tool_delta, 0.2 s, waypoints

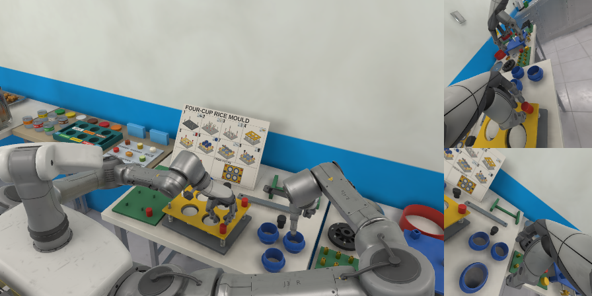R 248 707 742, 0 100 0, 51 0 86, 77, tips 11 5 134, 26 97 136, 7 98 135, -11 43 71. L 16 762 802, 0 100 0, -100 0 -9, 17, tips 16 -33 133, 27 -67 135, 4 -65 135, -11 -46 61. Base. Camera 893, 1 52 85, 100 -3 0

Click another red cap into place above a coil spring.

R501500500500500500501t500500500i500501500m500500500r500500500 L478534483500500501517t499508501i499490500m502489500r500501506 B500500500
